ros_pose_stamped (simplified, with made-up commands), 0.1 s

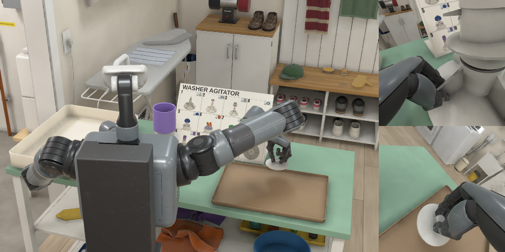R 551 -493 99, 0 0 -100, 10 -100 0, 13, tips 16 30 124, 25 59 126, 6 60 125, -13 40 59. L 598 38 39, -16 -44 -88, -94 34 0, 0, tips 17 -38 123, 24 -54 124, 6 -54 124, -13 -54 120. Base. Camera -1220 -272 1161, 88 7 -46, 8 -100 1
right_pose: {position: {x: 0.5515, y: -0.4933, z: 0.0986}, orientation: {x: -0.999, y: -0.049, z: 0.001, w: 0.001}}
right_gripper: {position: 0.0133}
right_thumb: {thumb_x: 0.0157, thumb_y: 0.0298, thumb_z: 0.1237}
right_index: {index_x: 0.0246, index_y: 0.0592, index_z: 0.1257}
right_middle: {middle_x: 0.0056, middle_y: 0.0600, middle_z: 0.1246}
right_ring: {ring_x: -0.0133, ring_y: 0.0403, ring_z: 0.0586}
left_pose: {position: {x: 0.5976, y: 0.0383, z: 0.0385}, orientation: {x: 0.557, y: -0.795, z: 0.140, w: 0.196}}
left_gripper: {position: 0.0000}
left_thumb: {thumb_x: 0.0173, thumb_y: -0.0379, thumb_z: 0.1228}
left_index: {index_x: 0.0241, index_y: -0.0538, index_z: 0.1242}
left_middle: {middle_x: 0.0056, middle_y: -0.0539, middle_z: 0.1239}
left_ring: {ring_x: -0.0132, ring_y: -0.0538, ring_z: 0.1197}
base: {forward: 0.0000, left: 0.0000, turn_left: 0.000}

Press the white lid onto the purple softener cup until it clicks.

right_pose: {position: {x: 0.5533, y: -0.4646, z: 0.1416}, orientation: {x: -0.991, y: -0.132, z: 0.001, w: 0.000}}
right_gripper: {position: 0.0006}
right_thumb: {thumb_x: 0.0197, thumb_y: 0.0523, thumb_z: 0.1162}
right_index: {index_x: 0.0236, index_y: 0.0441, index_z: 0.1202}
right_middle: {middle_x: 0.0056, middle_y: 0.0505, middle_z: 0.1201}
right_ring: {ring_x: -0.0133, ring_y: 0.0413, ring_z: 0.0568}
left_pose: {position: {x: 0.5975, y: 0.0386, z: 0.0365}, orientation: {x: 0.558, y: -0.794, z: 0.138, w: 0.196}}
left_thumb: {thumb_x: 0.0234, thumb_y: -0.0753, thumb_z: 0.1026}
left_index: {index_x: 0.0222, index_y: -0.0278, index_z: 0.1098}
left_middle: {middle_x: 0.0056, middle_y: -0.0416, middle_z: 0.1172}
left_ring: {ring_x: -0.0133, ring_y: -0.0500, ring_z: 0.1181}
